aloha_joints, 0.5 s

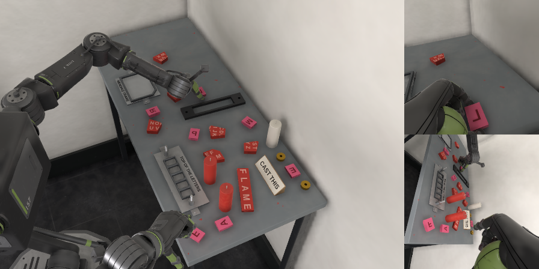R joints 99 60 -77 107 104 -56 -41, 510 -172 217, 50 5 -87, 14 98 14, 72, tips 15 -12 123, 16 105 124, 6 44 75, -10 40 66, -21 39 60. L joints 92 61 -106 86 47 -89 154, 541 528 18, 47 20 -86, 39 -92 0, 26, tips 15 -19 125, 15 -75 125, 6 -44 75, -10 -40 66, -21 -39 59. Torso joints 293. Base. Camera 551 -611 1116, 0 65 -76, 100 0 0
[1.606, 1.068, -1.855, 1.503, 0.819, -1.559, 2.693, 0.27, 0.015, -0.019, 0.125, 0.015, -0.075, 0.125, 0.006, -0.044, 0.075, -0.010, -0.040, 0.066, -0.021, -0.039, 0.059, 1.729, 1.044, -1.345, 1.860, 1.815, -0.977, -0.722, 0.75, 0.015, -0.012, 0.123, 0.016, 0.105, 0.124, 0.006, 0.044, 0.075, -0.010, 0.040, 0.066, -0.021, 0.039, 0.060, 0.293, 0.000, 0.000, 0.000]

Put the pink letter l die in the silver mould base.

[1.606, 1.068, -1.855, 1.503, 0.820, -1.559, 2.692, 0.10, 0.017, -0.039, 0.119, 0.017, -0.053, 0.120, 0.006, -0.044, 0.071, -0.010, -0.040, 0.063, -0.020, -0.039, 0.056, 1.729, 1.044, -1.345, 1.860, 1.815, -0.977, -0.722, 0.75, 0.015, -0.012, 0.123, 0.016, 0.106, 0.124, 0.006, 0.044, 0.075, -0.010, 0.040, 0.066, -0.021, 0.039, 0.060, 0.293, 0.000, 0.000, 0.000]
